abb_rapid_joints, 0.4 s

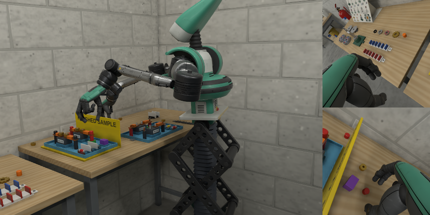R joints 84 -1 -97 73 -132 92 -73, 520 79 99, -1 -1 -100, 87 -50 -1, 50, tips 15 14 124, 23 79 125, 6 79 125, -10 40 66, -21 39 60. L joints 108 120 -96 134 58 -81 59, 312 499 224, 0 0 -100, -71 -71 0, 36, tips 15 -21 125, 23 -72 126, 7 -72 126, -10 -40 66, -22 -39 59. Torso joints 325. Base. Camera -405 1478 502, 38 -90 -20, -92 -38 -3
T_ROB_R: MoveAbsJ [84.1,-1.2,-96.9,72.7,-131.6,92.0,-73.1], vmax, fine, tool0;
T_ROB_R: g_MoveTo 49.9;
T_ROB_R: Set_thumb [15.2,14.3,124.2];
T_ROB_R: Set_index [23.4,79.0,125.2];
T_ROB_R: Set_middle [5.8,79.4,125.2];
T_ROB_R: Set_ring [-9.8,40.0,65.7];
T_ROB_R: Set_little [-21.1,38.9,59.6];
T_ROB_L: MoveAbsJ [108.0,120.2,-96.5,134.3,57.6,-80.8,59.2], vmax, fine, tool0;
T_ROB_L: g_MoveTo 36.0;
T_ROB_L: Set_thumb [14.8,-21.2,124.6];
T_ROB_L: Set_index [23.5,-72.0,125.6];
T_ROB_L: Set_middle [6.6,-72.4,125.8];
T_ROB_L: Set_ring [-9.9,-40.4,65.8];
T_ROB_L: Set_little [-21.6,-39.0,59.4];
Set_torso [324.9];
Set_base [0.0,0.0,0.0];

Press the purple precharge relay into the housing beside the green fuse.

T_ROB_R: MoveAbsJ [80.3,-13.4,-98.9,48.0,-132.6,84.2,-77.4], vmax, fine, tool0;
T_ROB_R: g_MoveTo 49.5;
T_ROB_R: Set_thumb [15.3,14.3,124.2];
T_ROB_R: Set_index [23.4,78.3,125.1];
T_ROB_R: Set_middle [5.8,79.5,125.2];
T_ROB_R: Set_ring [-9.8,40.1,65.7];
T_ROB_R: Set_little [-21.3,39.4,59.3];
T_ROB_L: MoveAbsJ [108.1,120.2,-96.4,134.4,57.7,-80.9,59.2], vmax, fine, tool0;
T_ROB_L: g_MoveTo 35.9;
T_ROB_L: Set_thumb [15.0,-20.9,124.6];
T_ROB_L: Set_index [23.4,-72.0,125.6];
T_ROB_L: Set_middle [6.6,-72.8,125.8];
T_ROB_L: Set_ring [-10.0,-40.1,65.2];
T_ROB_L: Set_little [-21.6,-39.1,59.6];
